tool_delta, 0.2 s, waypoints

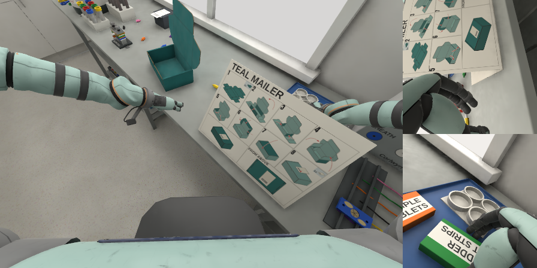R 447 548 424, -26 95 17, 55 0 84, 62, tips 13 2 104, 18 76 105, 4 76 105. L -111 464 392, 9 86 51, -100 7 6, 29, tips 12 -19 105, 18 -60 105, 3 -60 105. Base. Head -1 55. Camera 567, 0 86 51, 100 0 0

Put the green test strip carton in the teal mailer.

R500500502501500500488t500507500i500494500m500495500 L500500500500500500499t500500500i500500500m500500500 B500500500
